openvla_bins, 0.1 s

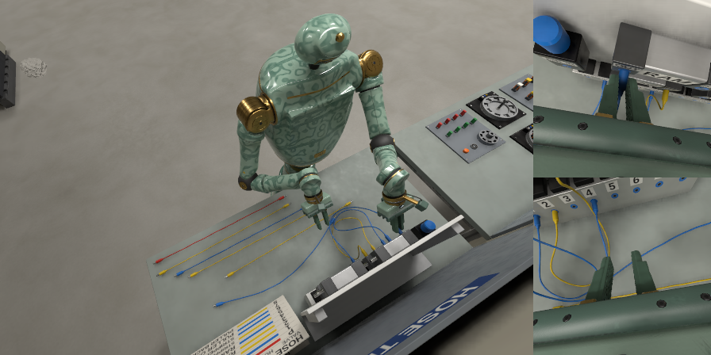R 226 188 989, 34 86 39, -88 44 -19, 26. L 451 172 850, 32 83 46, -88 44 -19, 11. Base. Camera 1132, -6 -50 -86

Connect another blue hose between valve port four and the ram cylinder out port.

128 128 128 128 128 128 59 128 128 128 128 128 128 61 128 128 128
